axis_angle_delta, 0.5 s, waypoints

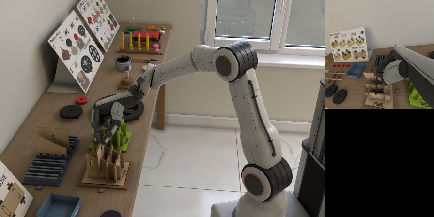R 500 -364 141, 35 63 -69, 88 -47 1, 0, tips 22 56 176, 23 77 178, 9 64 89, -14 61 79, -31 59 72. Base. Camera 635 891 1023, -23 -82 -52, -96 26 1

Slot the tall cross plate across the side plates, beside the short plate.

position: -0.1 0.0 -1.4; rotation: -0.78 0.58 -0.23 0.1; thumb: 0.4 3.1 -1.4; index: 0.6 -3.1 -1.5; middle: 0.0 -0.1 0.0; ring: -0.1 0.0 0.0; little: 0.1 0.0 0.0
base: 0.0 0.0 0.0
